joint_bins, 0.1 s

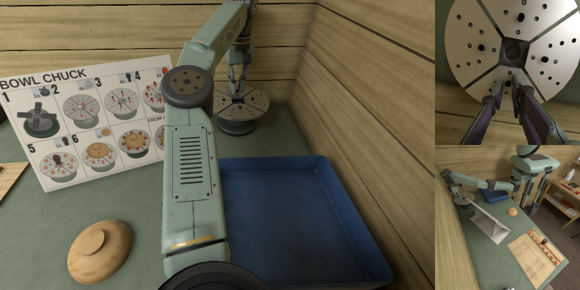R joints -13 107 89 40 80 104 141, 890 -95 975, 0 0 -100, -19 98 0, 16. Torso joints 599. Base. Head -2 45. Camera 237 -3 1332, 71 -2 -71, -3 -100 0

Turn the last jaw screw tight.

126 128 129 131 126 127 82 34 128 128 128 128 128 128
